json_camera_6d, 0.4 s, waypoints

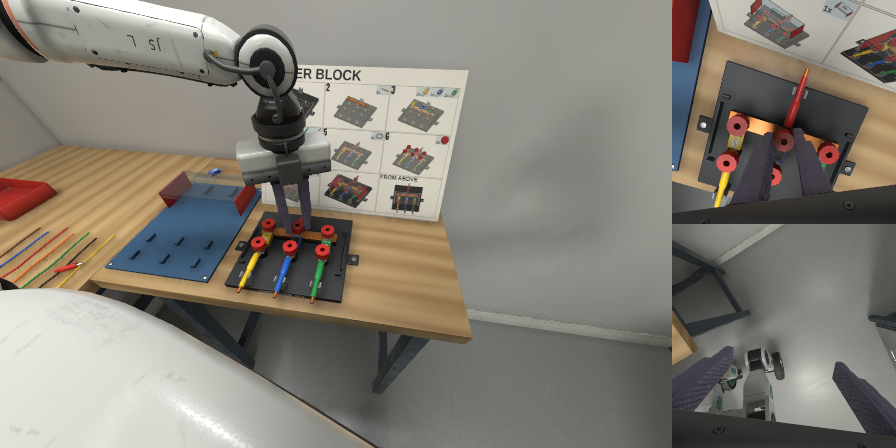R 408 115 139, 0 70 71, 69 52 -51, 128. L -76 0 436, 0 70 71, 95 -22 22, 25. Base. Camera 365, 0 -70 -71
{"right": {"position": [0.408, 0.115, 0.139], "rotation": [0.726, -0.491, 0.481, 0.687, 0.518, -0.509], "gripper": 0.128}, "left": {"position": [-0.076, 0.000, 0.436], "rotation": [-0.309, -0.676, 0.669, 0.951, -0.219, 0.218], "gripper": 0.025}, "base": [0.000, 0.000, 0.000]}

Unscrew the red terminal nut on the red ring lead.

{"right": {"position": [0.408, 0.115, 0.139], "rotation": [0.726, -0.491, 0.482, 0.687, 0.519, -0.509], "gripper": 0.128}, "left": {"position": [-0.075, 0.000, 0.436], "rotation": [-0.922, -0.274, 0.274, 0.388, -0.656, 0.648], "gripper": 0.000}, "base": [0.000, 0.000, 0.000]}
